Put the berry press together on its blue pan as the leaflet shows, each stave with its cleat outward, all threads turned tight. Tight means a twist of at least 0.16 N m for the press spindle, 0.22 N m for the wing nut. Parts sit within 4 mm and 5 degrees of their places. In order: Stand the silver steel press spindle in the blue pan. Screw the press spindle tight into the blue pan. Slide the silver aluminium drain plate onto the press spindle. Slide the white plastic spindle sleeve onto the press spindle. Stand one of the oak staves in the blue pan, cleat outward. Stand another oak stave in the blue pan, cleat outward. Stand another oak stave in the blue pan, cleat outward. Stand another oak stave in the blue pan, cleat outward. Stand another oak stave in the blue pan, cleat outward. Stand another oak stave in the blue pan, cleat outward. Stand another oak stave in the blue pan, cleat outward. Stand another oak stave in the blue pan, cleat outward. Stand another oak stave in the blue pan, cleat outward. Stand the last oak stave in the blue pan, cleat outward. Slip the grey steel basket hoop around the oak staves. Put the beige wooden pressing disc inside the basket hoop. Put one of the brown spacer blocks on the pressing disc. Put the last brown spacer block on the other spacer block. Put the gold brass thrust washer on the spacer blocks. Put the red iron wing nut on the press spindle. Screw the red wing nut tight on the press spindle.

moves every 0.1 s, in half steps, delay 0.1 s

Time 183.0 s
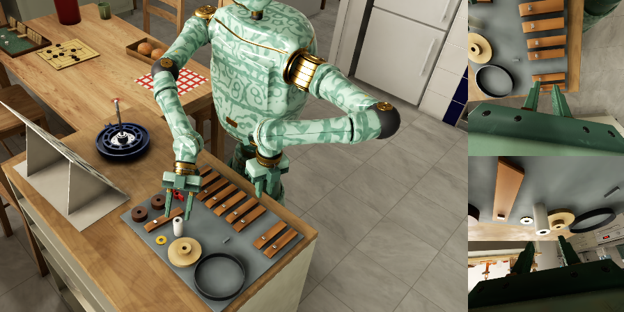C542 R468737447490567427599500486048e449676552 L529716455500600501590500543024e600656466

R502528504
R502534504
R501532502
R500530500
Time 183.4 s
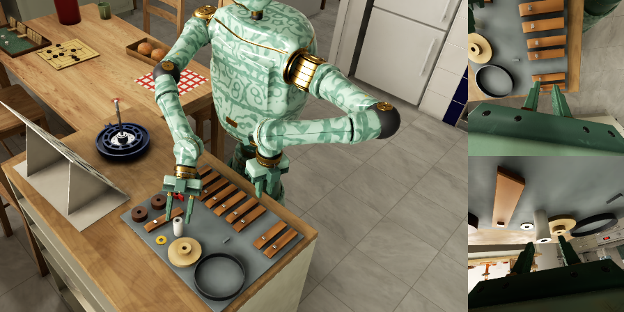C542 R468741447490567426599500486048e450679552 L529716455500600501590500543024e600656466

R500524500
R501514502
R501504502
hold
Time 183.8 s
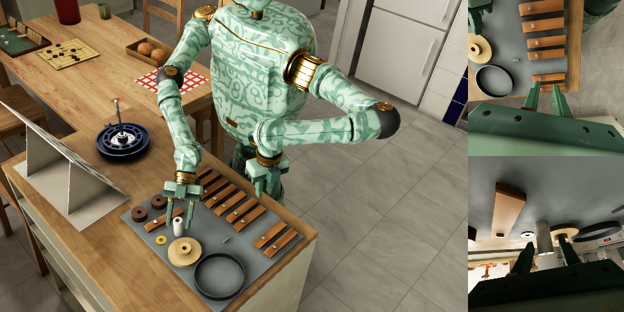C542 R468747447490567426599500486048e453682552 L529716455500600501590500543024e600656466

R500498500499500498460
R500498500499500498460
R499498503500500500470
hold
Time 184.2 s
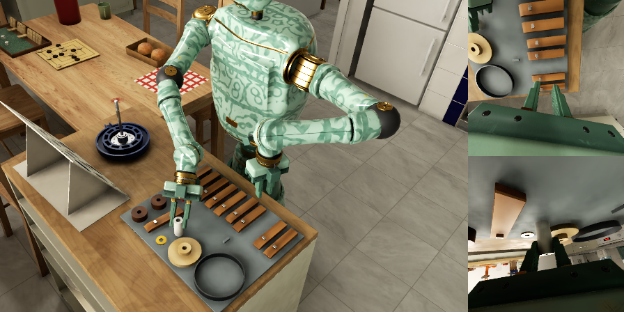C542 R468747447490567426599499486027e452683552 L529716455500600501590500543024e600656466

R501494502
R499478503500502500500
R491462510500506500500
R473456534500516500500
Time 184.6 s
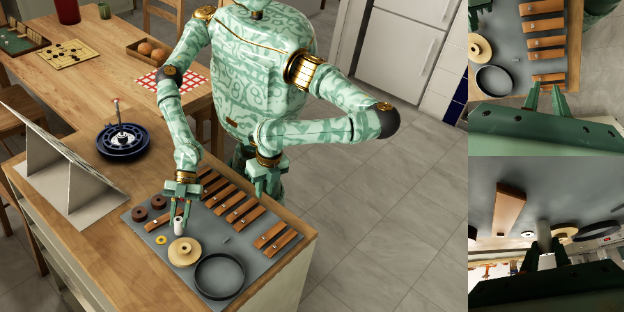C542 R468745448490567426599500486027e451681552 L529716455500600501590500543024e600656466

R456458559500528500500
R447460572500536500500e437466530
R445460577502538499500
R443460578502540499500
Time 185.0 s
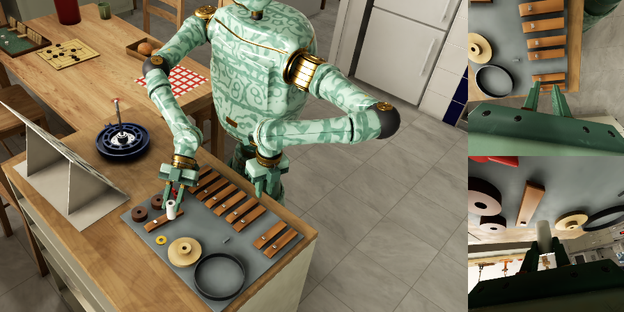C542 R461736458477567429595499469027e440675557 L529716455500600501590500543024e600656466

R443460578500540500500
R444462580500540500500
R444460580502540499500
R444460580502540499500
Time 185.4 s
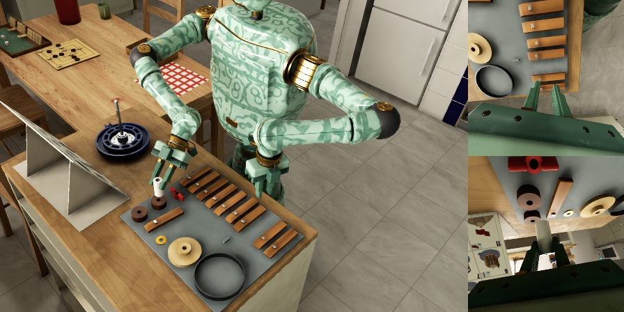C542 R449728474460567438583499445027e429669564 L529716455500600501590500543024e600656466

R445460579503540501500e471462528
R446462581503540501500e476458526
R446462581503540501500
R444460582500540500500
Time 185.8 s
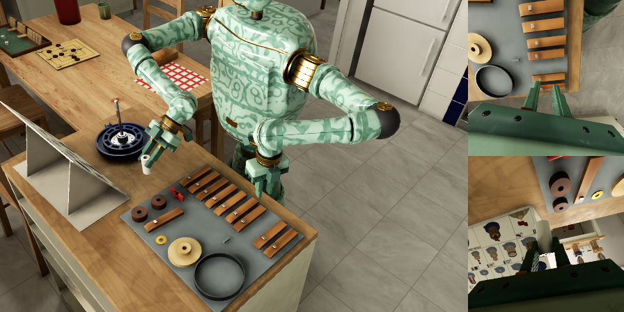C542 R437720490445568451565499424027e423662570 L529716455500600501590500543024e600656466

R445460583500540500500
R445460583502540499500
R447460583502542499500
R447460583502540499500
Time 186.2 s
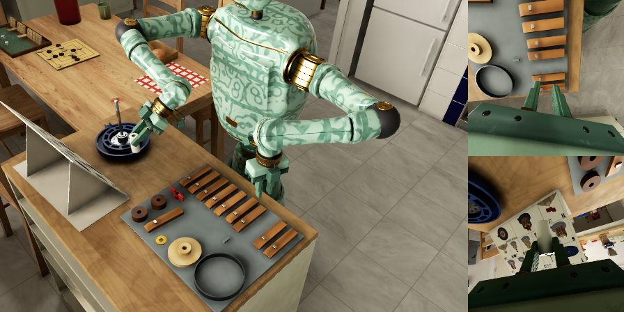C542 R426712507434568468542499409027e417653578 L529716455500600501590500543024e600656466

R448460584503540501500
R450460584502540499500
R451460581502540499500
R451462581502540499500
